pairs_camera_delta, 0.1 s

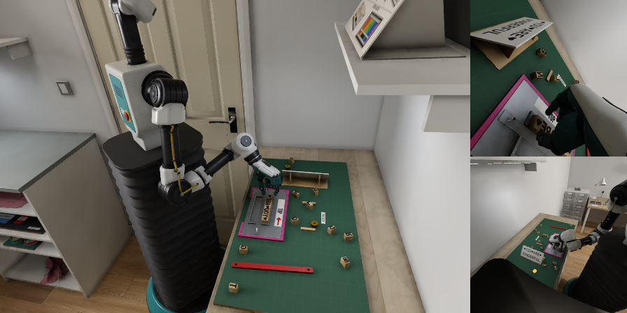R 136 141 1141, 1 98 21, 97 5 -25, 17, tips 15 24 124, 15 69 126, 6 44 72, -10 41 64, -21 40 57. Base. Camera 789, -9 -85 -52

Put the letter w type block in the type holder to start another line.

position x=+14 y=+6 z=-25 rotation rx=+0.5 ry=+3.9 rz=+2.7 grip=-1 thumb thumb_x=+0 thumb_y=+0 thumb_z=+0 index index_x=+0 index_y=+0 index_z=+0 middle middle_x=+0 middle_y=+0 middle_z=+1 ring ring_x=+0 ring_y=+0 ring_z=+1 little little_x=+0 little_y=+0 little_z=+1
